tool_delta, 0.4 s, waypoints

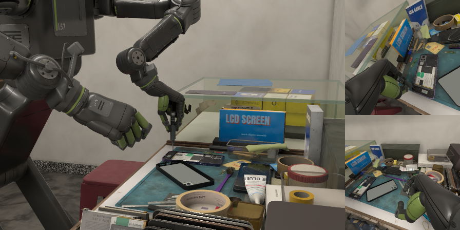R -93 214 773, 20 76 61, 95 0 -30, 16, tips 17 25 107, 17 69 108, 6 44 74, -10 40 66, -21 39 59. L -1 263 1070, 6 100 -6, -91 3 -42, 2, tips 17 -34 124, 16 -56 126, 6 -45 62, -10 -44 55, -20 -38 54. Base. Camera 349, 0 21 98, 100 1 0

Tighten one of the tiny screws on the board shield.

R500500500500500500501t500499500i500501500m500500499l500500500 L500500494500500499498t501482494i504519492m500500500r500500500l501500500 B500500500
